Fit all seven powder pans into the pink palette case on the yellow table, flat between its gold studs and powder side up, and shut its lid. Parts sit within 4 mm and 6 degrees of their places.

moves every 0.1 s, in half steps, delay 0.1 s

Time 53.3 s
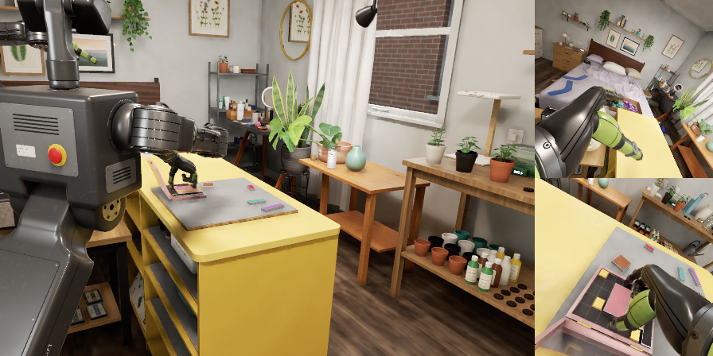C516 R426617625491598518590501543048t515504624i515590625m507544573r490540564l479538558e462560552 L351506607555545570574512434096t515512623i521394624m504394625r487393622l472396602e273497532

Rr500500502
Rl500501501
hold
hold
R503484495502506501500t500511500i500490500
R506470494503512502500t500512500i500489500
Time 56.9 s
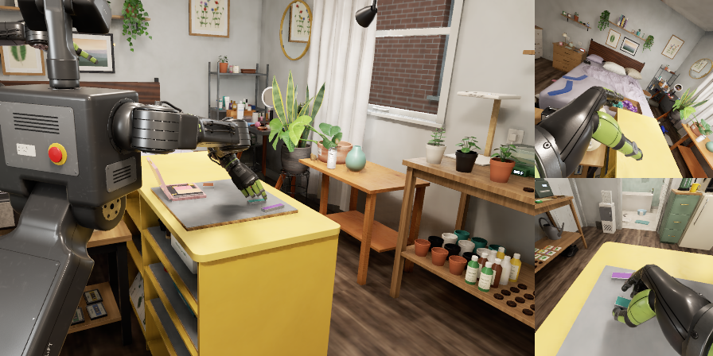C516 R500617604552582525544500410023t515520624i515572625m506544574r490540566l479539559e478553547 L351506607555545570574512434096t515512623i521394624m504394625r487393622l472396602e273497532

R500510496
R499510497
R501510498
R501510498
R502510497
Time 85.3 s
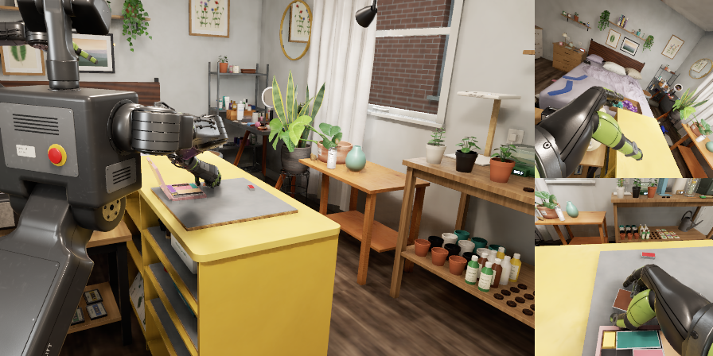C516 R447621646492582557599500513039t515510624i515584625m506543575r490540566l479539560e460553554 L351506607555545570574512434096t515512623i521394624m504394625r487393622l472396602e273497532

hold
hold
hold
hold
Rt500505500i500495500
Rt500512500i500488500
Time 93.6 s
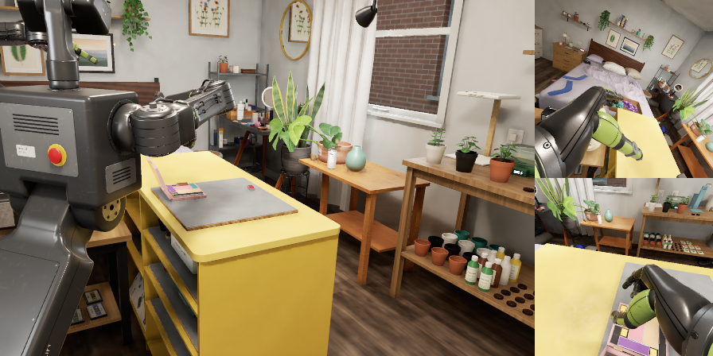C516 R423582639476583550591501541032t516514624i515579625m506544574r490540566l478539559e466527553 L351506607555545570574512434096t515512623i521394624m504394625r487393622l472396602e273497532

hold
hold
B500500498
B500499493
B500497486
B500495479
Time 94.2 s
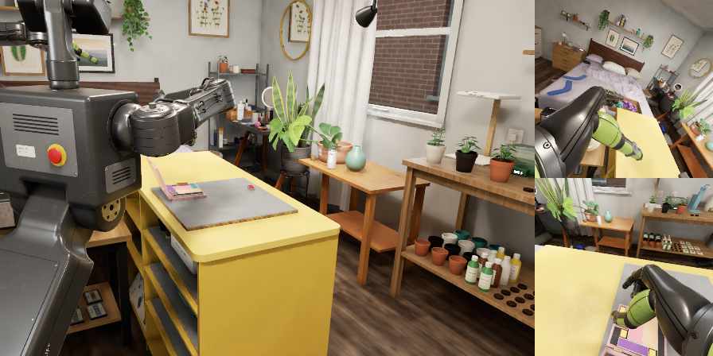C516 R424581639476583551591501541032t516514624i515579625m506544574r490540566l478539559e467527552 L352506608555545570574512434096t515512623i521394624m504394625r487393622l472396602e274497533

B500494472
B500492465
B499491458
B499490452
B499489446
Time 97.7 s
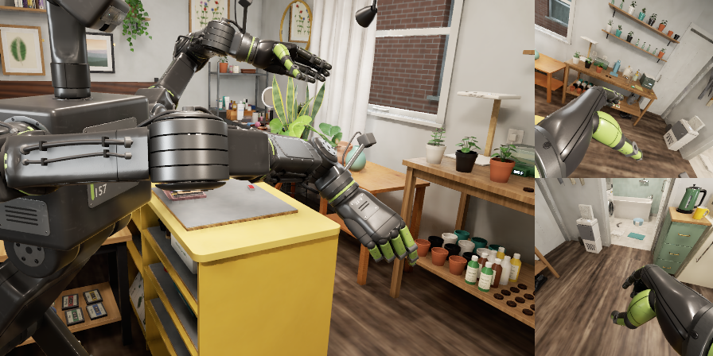C516 R562581422549583527547501412032t516514624i515579625m506544574r490540566l478539559e478527374 L526506492574545450439512422096t515512623i521394624m504394625r487393622l472396602e446497565

hold
hold
hold
Li499500500m500504500
Li498500500m500524497r500516501l500505502
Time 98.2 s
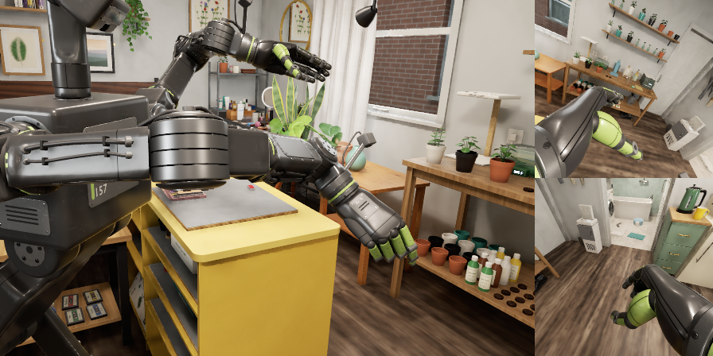C516 R562581423549583527547501412032t516514624i515579625m506544574r490540566l478539559e478527374 L526506492574545450439512422096t515512623i521394624m504394625r487393622l472396602e446497565

Li496500500m501551480r500543492l502529507
Li495500500m502556456r502563465l506558492
Lm502536456r503549448l507559464
Lm501513472r503524457l505535455
Lm501503491r501504479l502509465
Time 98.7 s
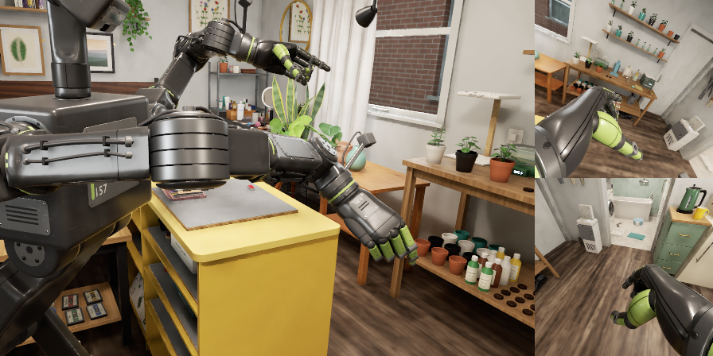C516 R562581423549583527547501412032t516514624i515579625m506544574r490540566l478539559e478527374 L526506492574545450439512421072t515512623i516395624m506454587r489456591l477452596e445497565

Lm500501495l500500488
Lt500497501i500503501r500499495l500499494
L494506510t500488501i500512501
L492514525t500489501
L487526546501502503500t500487500i500511499
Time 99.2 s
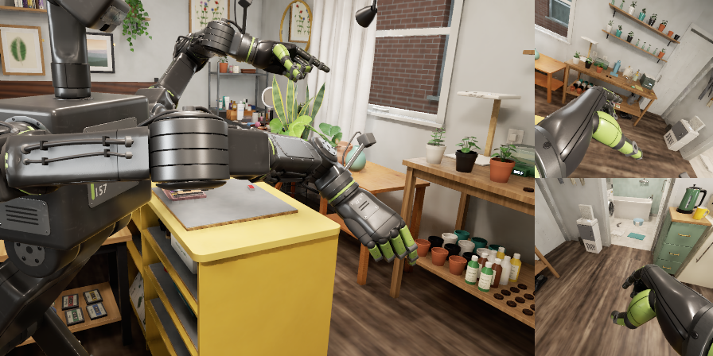C516 R562581423549583527547501412032t516514624i515579625m506544574r490540566l478539559e478527374 L526507493574546450439512421065t515509624i515401626m506456575r490460567l478461560e445499566

L483538564505504508500t500489500i500510500
L480544572507506511500t500487500i500512500
L483544567509506512500t500486500i500513500
L484544565511508513500t500488500i500511500
L483548571512510514500t500491500i500505500e556678468
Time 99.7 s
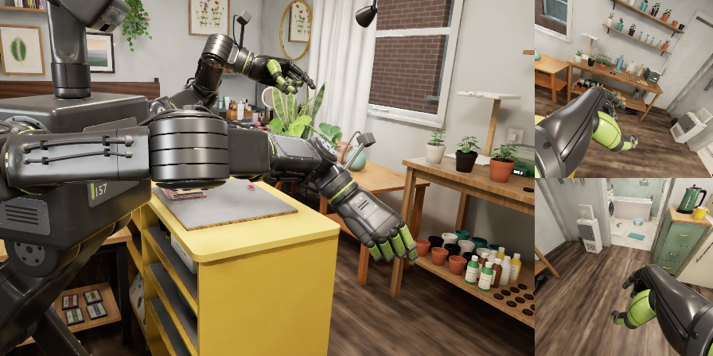C516 R562581423549583527547501412032t516514624i515579625m506544574r490540566l478539559e478527374 L522517510568552449435511425035t515488624i515420626m506456575r490459566l478461559e451534576

L479554581511510516500t500498500i500503500e528652461
L478558587513508517500t500498500e489614472
L477556589514508515500i500504500e457580486
L476554591514508515500t500491498i500511498m500500498r500500498l501500499e439558496
L478552587514510515500t500497500i500503500m500500499r499500500l501500500e432542501
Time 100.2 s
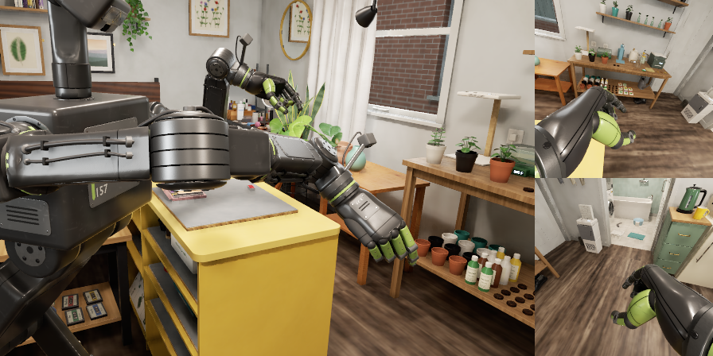C516 R562581423549583527547501412032t516514624i515579625m506544574r490540566l478539559e478527374 L517532531555566449427509432024t515481624i516427625m506457575r490459566l478461559e454570569

R498498499 L479552585515510514500t499500500i500497500m500500501e426530502
L479552585515508514500t500503501m500500501r500500501e432522501
L479552585515508514500i499497500e451522496
L480552584515510514500t500501500e459518494
L480554584515510514500e454510498
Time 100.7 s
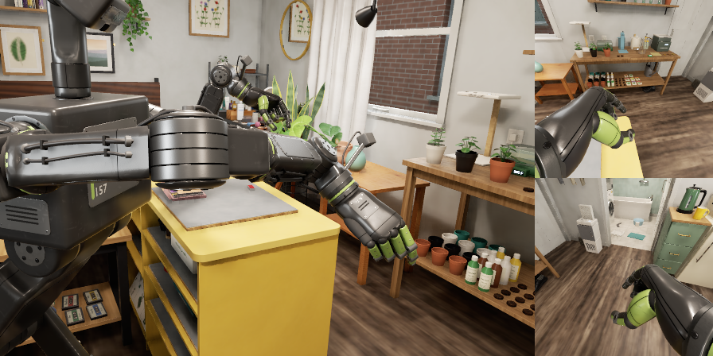C516 R562581423549583527547501412032t516514624i515579625m506544574r490540566l478539559e478527374 L511547556541579454420507440021t515479624i516427625m506457574r490460566l479461559e437579568

L478552583516508512500e459506499
L477554584516508512500e469506498
L480552584516510512500
L480554584517510510500
L478554583517508510500
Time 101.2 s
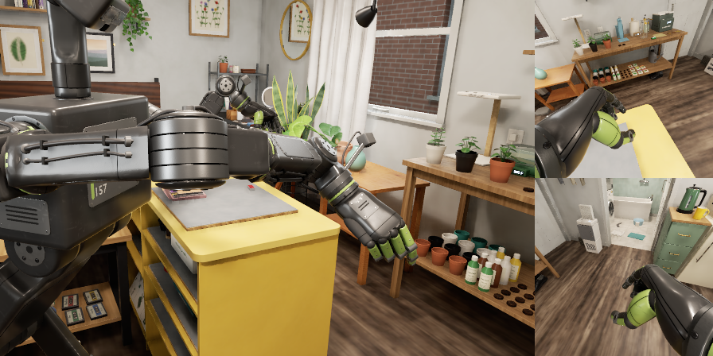C516 R562581423549583527547501412032t516514624i515579625m506544574r490540566l478539559e478527374 L506563579527589462414505449022t515479624i515427625m506457574r490460566l479461559e428580568

L479556581517508510500
L479554581517510510500
L479556581519510511500
L479556581520510510500
L480558579518510509500
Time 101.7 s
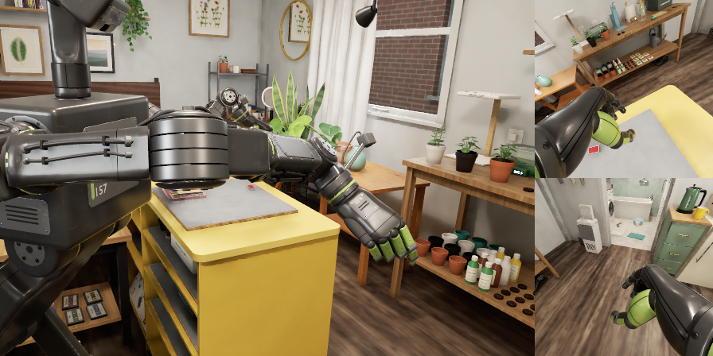C516 R562581423549583527547501412032t516514624i515579625m506544574r490540566l478539559e478527374 L500579603515596475409503458022t515479624i515427625m506457574r490460566l479461559e425579568

L480560576518508509500
L481562575518508509500
L481562575518510509500
L482566573521510508500
L484570565519508507500
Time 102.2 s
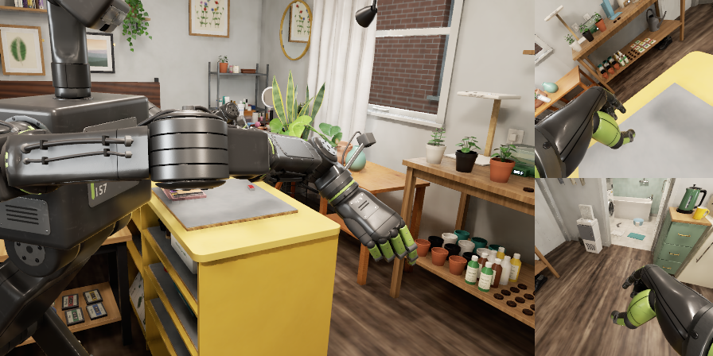C516 R562581423549583527547501412032t516514624i515579625m506544574r490540566l478539559e478527374 L495596625505599489406501467022t515479624i515427625m506457574r490460566l479461559e426576570

L486568555516506505500
L488560539511504502500
L494546522506502501500
L498530508
L499512502
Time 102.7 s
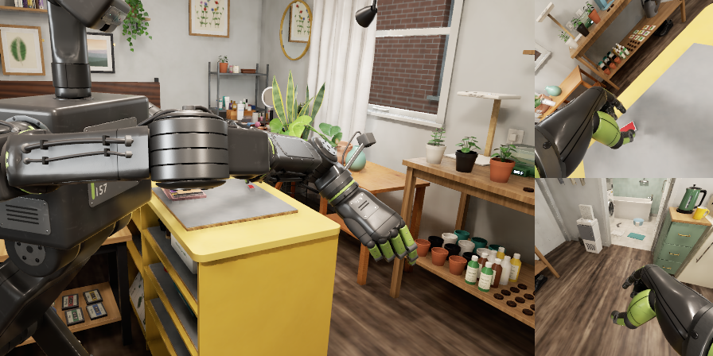C516 R562581423549583527547501412032t516514624i515579625m506544574r490540566l478539559e478527374 L492614639500600499404500472022t515479624i515427625m506457574r490460566l479461559e430574571

hold
hold
L498496496
hold
hold
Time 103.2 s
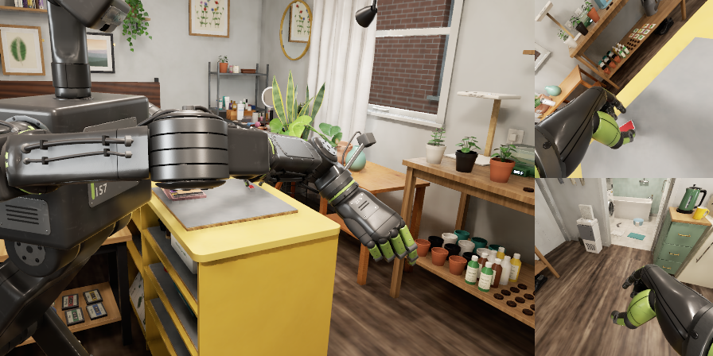C516 R562581423549583527547501412032t516514624i515579625m506544574r490540566l478539559e478527374 L492616639500600500404500472022t515479624i515427625m506457574r490460566l479461559e431575571

L493498500
L490498501500498500500
L490498501
L492498502501498498500
L493502500
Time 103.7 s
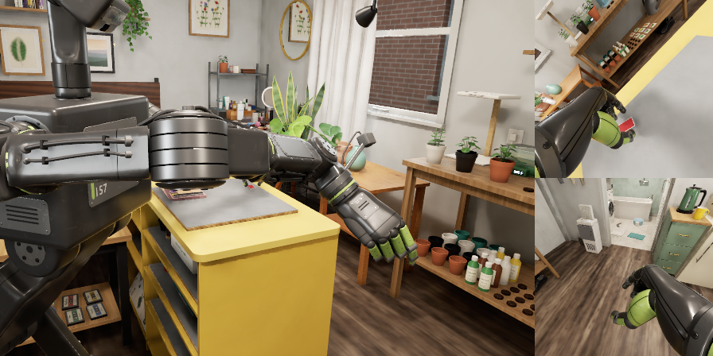C516 R562581423549583527547501412032t516514624i515579625m506544574r490540566l478539559e478527374 L490616640500600500404500471022t515479624i515427625m506457574r490460566l479461559e430575571

L497506498
L499506497
L499506497
L497508498
L497508498
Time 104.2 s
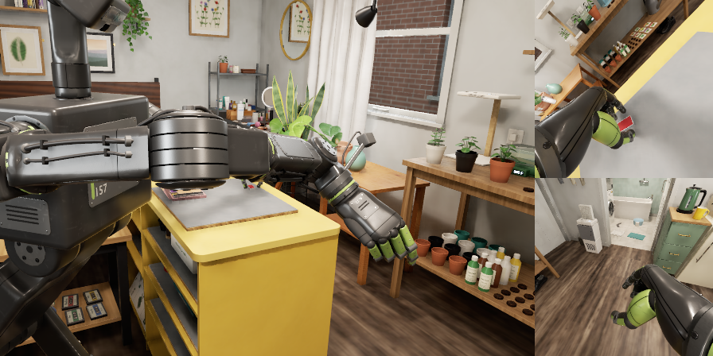C516 R562581423549583527547501412032t516514624i515579625m506544574r490540566l478539559e478527374 L490618640500600500404500471022t515479624i515427625m506457574r490460566l479461559e430576570

L499506497
L499506497
L498496499
L497496498
hold
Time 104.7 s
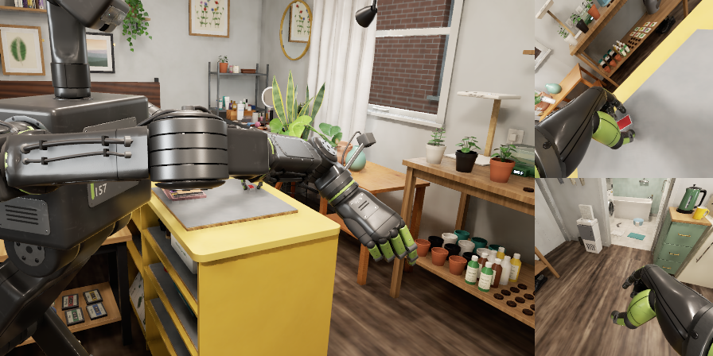C516 R562581423549583527547501412032t516514624i515579625m506544574r490540566l478539559e478527374 L490620640500600500404500471022t515479624i515427625m506457574r490460566l479461559e430576570

hold
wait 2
Lt500499500
Lt500488500i500511500
hold
Lt500489500i501512500
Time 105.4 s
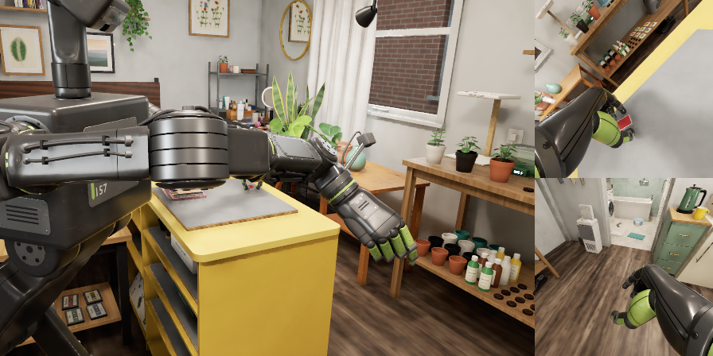C516 R562581423549583527547501412032t516514624i515579625m506544574r490540566l478539559e478527374 L490620640500600500404500471014t515474624i515432626m506457574r490460566l479461559e430576570

L499498497t501496499i501505499
Lt501488496i502512496m500500497r500500498l500500498
Lt502480493i503518493r500500497
Lt502479493i503519493m500500497l500500497
Lt502479493i503519493m500500497r500500497
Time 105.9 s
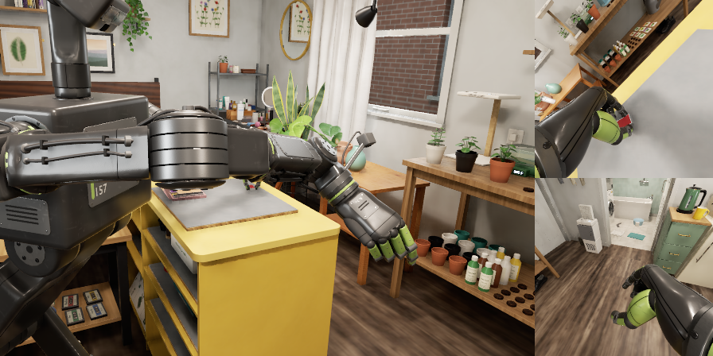C516 R562581423549583527547501412032t516514624i515579625m506544574r490540566l478539559e478527374 L490620640500600500404500471007t515469624i516438625m506457572r490460564l479461558e430576570

Lm500500497r500500497l501499498
Lt503479493m500500497l501499498
L497498498m500500497r500500497l501499498
hold
Lm500500497r500499497l500500498
hold
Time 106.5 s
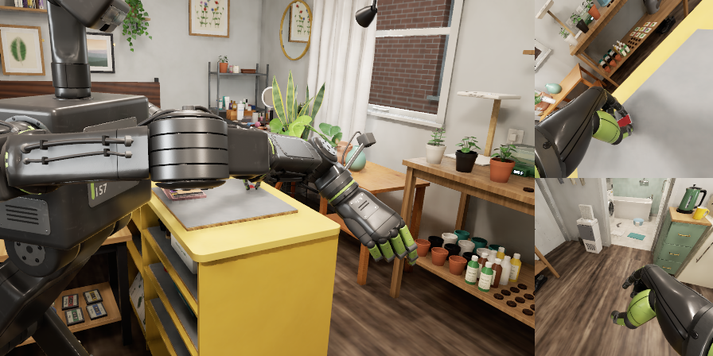C516 R562581423549583527547501412032t516514624i515579625m506544574r490540566l478539559e478527374 L490620640500600500404500471006t515469624i515438625m506456566r490459559l479459554e430576570

Lm500500497r499499498l500500498
L496496495
hold
Lm500499499r500499499l500499499
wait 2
L495478497500498500500
